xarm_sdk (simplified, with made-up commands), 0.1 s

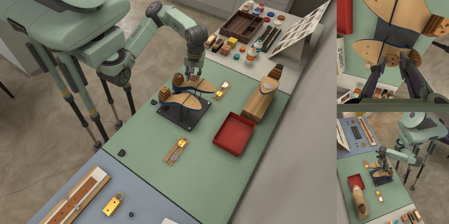R 535 206 1012, -2 13 -99, -94 -35 -2, 33. Base. Camera 856 -452 1732, -34 47 -82, 82 58 0
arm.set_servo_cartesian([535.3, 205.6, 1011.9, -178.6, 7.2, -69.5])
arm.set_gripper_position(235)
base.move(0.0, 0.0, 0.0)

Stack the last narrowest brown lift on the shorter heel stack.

arm.set_servo_cartesian([476.2, 211.2, 1003.1, -179.6, 8.3, -82.2])
arm.set_gripper_position(166)
base.move(-0.1, 0.0, 0.0)
